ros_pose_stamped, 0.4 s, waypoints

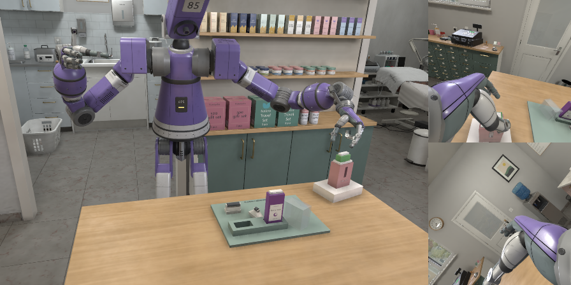R 402 -270 1334, 45 89 -4, 89 -45 3, 96, tips 15 -12 123, 21 106 124, 4 106 125, -13 107 122. L 427 564 1057, 37 -53 -76, -81 -58 2, 34, tips 15 -14 125, 15 -82 125, 6 -43 75, -10 -40 66. Base. Camera 1441 -12 1438, -93 11 -35, 11 99 3
right_pose: {position: {x: 0.4025, y: -0.2704, z: 1.3335}, orientation: {x: -0.606, y: -0.389, z: -0.597, w: 0.355}}
right_gripper: {position: 0.0960}
right_thumb: {thumb_x: 0.0150, thumb_y: -0.0120, thumb_z: 0.1231}
right_index: {index_x: 0.0211, index_y: 0.1056, index_z: 0.1242}
right_middle: {middle_x: 0.0040, middle_y: 0.1063, middle_z: 0.1253}
right_ring: {ring_x: -0.0125, ring_y: 0.1067, ring_z: 0.1216}
left_pose: {position: {x: 0.4273, y: 0.5644, z: 1.0571}, orientation: {x: 0.836, y: -0.426, z: 0.303, w: 0.165}}
left_gripper: {position: 0.0343}
left_thumb: {thumb_x: 0.0148, thumb_y: -0.0136, thumb_z: 0.1245}
left_index: {index_x: 0.0148, index_y: -0.0824, index_z: 0.1254}
left_middle: {middle_x: 0.0061, middle_y: -0.0434, middle_z: 0.0746}
left_ring: {ring_x: -0.0100, ring_y: -0.0403, ring_z: 0.0660}
base: {forward: 0.0000, left: 0.0000, turn_left: 0.000}

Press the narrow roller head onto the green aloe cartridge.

right_pose: {position: {x: 0.4024, y: -0.2705, z: 1.3335}, orientation: {x: -0.606, y: -0.389, z: -0.597, w: 0.355}}
left_pose: {position: {x: 0.4467, y: 0.4882, z: 1.0479}, orientation: {x: 0.888, y: -0.303, z: 0.325, w: 0.119}}
left_gripper: {position: 0.0267}
left_thumb: {thumb_x: 0.0148, thumb_y: -0.0176, thumb_z: 0.1245}
left_index: {index_x: 0.0148, index_y: -0.0738, index_z: 0.1253}
left_middle: {middle_x: 0.0066, middle_y: -0.0436, middle_z: 0.0741}
left_ring: {ring_x: -0.0100, ring_y: -0.0403, ring_z: 0.0661}
base: {forward: 0.0000, left: 0.0001, turn_left: 0.000}
